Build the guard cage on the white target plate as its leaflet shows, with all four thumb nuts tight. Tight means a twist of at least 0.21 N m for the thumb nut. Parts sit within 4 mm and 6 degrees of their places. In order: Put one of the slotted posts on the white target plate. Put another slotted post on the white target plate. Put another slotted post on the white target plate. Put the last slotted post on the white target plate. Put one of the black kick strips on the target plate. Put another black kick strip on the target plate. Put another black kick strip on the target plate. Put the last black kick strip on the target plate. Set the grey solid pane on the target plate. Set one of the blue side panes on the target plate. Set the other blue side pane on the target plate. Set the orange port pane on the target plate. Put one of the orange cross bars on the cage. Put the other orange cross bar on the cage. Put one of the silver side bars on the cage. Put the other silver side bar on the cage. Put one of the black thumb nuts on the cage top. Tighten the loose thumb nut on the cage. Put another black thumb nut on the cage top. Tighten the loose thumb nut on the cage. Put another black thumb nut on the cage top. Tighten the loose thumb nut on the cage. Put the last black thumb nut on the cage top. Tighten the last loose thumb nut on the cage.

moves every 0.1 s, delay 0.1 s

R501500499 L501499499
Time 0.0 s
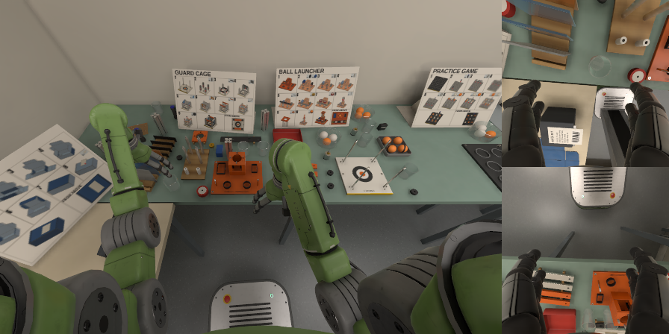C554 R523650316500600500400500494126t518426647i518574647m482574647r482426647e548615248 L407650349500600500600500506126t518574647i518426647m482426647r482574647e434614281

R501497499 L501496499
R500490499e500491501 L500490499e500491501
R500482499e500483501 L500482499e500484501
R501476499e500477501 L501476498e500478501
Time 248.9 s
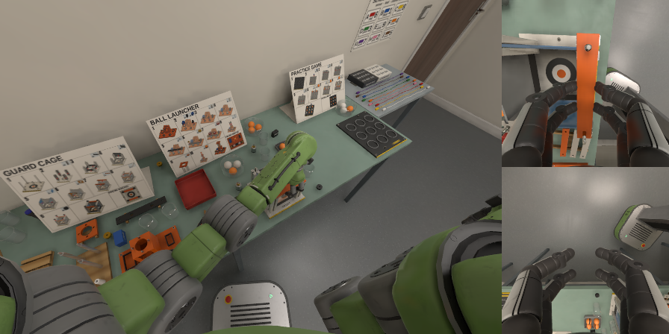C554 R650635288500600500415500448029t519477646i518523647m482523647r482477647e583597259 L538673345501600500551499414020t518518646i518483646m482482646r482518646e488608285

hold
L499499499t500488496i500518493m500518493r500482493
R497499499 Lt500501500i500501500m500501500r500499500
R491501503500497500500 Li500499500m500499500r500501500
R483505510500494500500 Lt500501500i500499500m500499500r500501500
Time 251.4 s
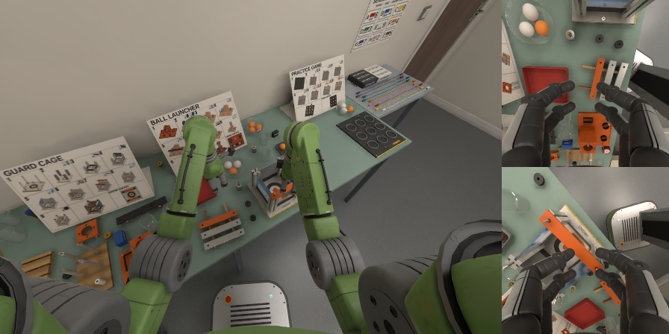C554 R532658340501600500484500401029t519477646i518523647m482523647r482477647e546618267 L465652339501600500551500414031t518523646i518477647m482477647r482523646e455611266

R435511486500488501500 L433494495
R436512483500487502500 L434495492
R436513482500487502500 L434495489
R437514482500486501500e489504502 L435494486e482502500
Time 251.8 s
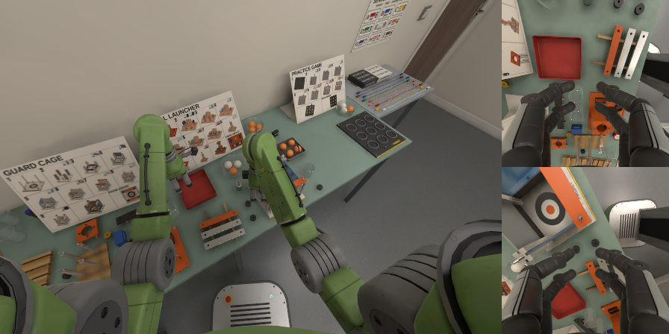C554 R504664333501600500502500400029t519477646i518523647m482523647r482477647e539620267 L436649337501600500551499414031t518523646i518477647m482477647r482523646e448611264

R437516482500484501500 L436494481
R438519483500484501500 L437495477
R445527487501485502500 L439495473
R456533490501487502500 L441494470
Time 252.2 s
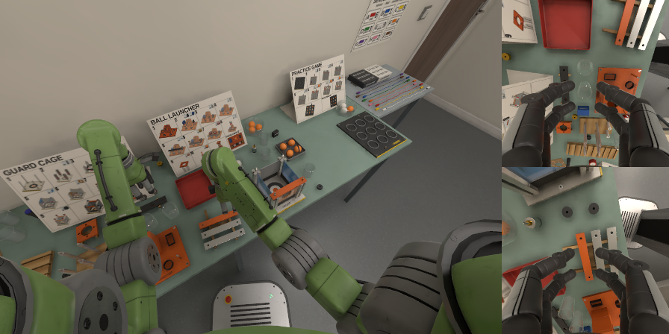C554 R477672326501600500525499403029t519477646i518523647m482523647r482477647e528621269 L409647328501600500551499414031t518523646i518477647m482477647r482523646e440611263

R471530494500491502500 L443494465
R485521497500495502500 L446494461
R495511499 L449493458
L452493455
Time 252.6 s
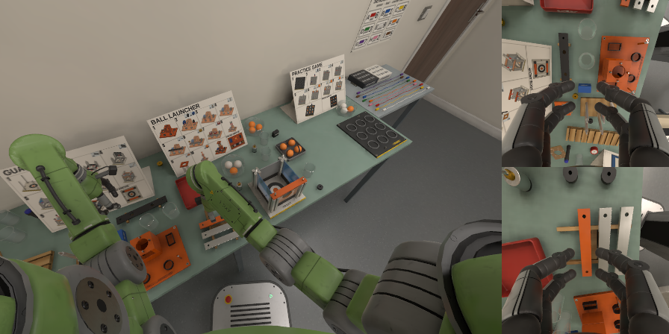C554 R467683324501600499536499407029t519477646i518523647m482523647r482477647e522625271 L387645315501600500551500414031t518523646i518477647m482477647r482523646e433609260

L454493452
L455492451
L456492450
L457491449
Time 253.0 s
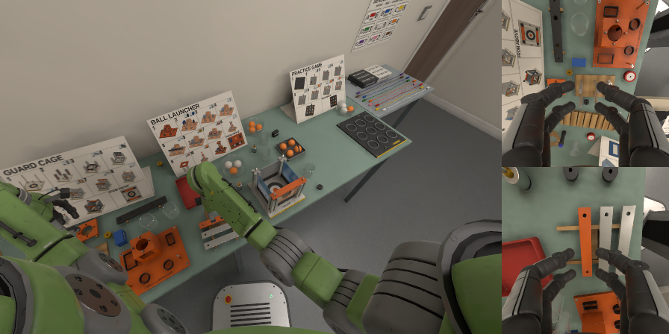C554 R466684324500600500536500407029t519477646i518523647m482523647r482477647e522625271 L364642293501600500551500414031t518523646i518477647m482477647r482523646e425607255

L459491450
L463491454
L473493465
L484494477500500501500e489492494
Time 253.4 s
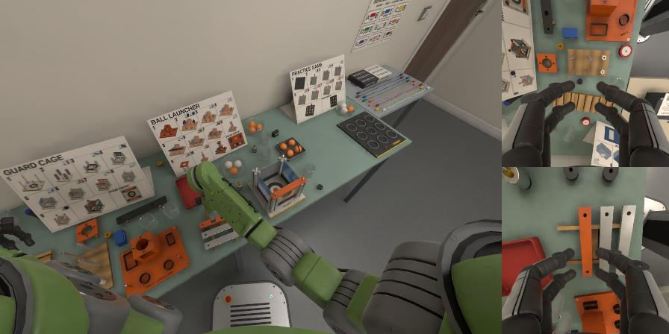C554 R466684325500600500536500407029t519477646i518523647m482523647r482477647e522625271 L349639275501600500551500414031t518523646i518477647m482477647r482523646e416604251

L493496489
hold
hold
hold
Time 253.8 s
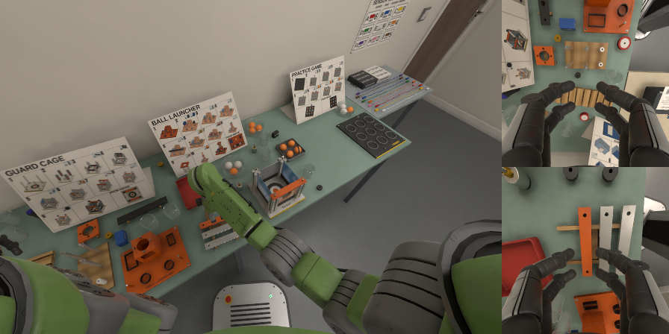C554 R466685325500600500536500407029t519477646i518523647m482523647r482477647e522626271 L344639270501600500551500414031t518523646i518477647m482477647r482523646e413603249

hold
hold
L502499499
R502499498 L503499499
L503499499
